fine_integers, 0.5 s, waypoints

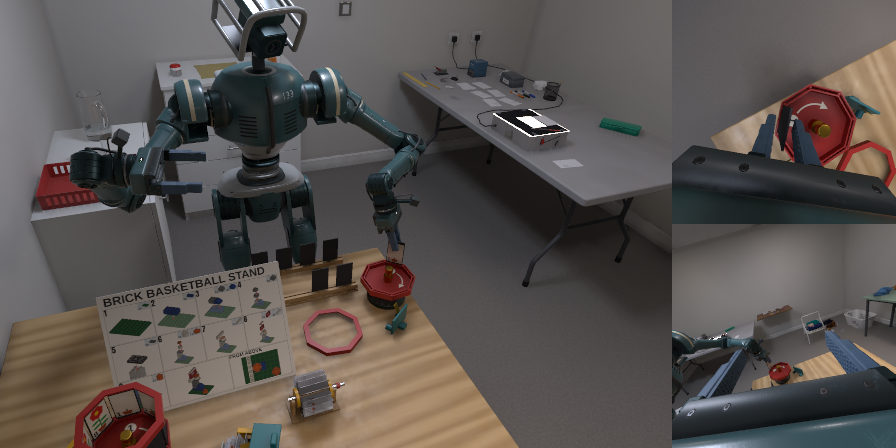R 542 -254 1313, 21 97 -7, 97 -22 -5, 110. L 436 302 912, 22 25 -94, 75 -66 1, 24. Base. Camera 1436 -318 1789, -76 32 -57, 36 93 3
54161,-25383,131335,-14412,-11044,-12956,11000,43564,30186,91240,-27016,-12324,-4692,2400,0,0,0

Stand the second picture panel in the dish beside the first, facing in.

54167,-25386,131335,-14412,-11044,-12956,11000,42925,29143,96452,-27779,-10903,-4812,2400,-2,12,-1
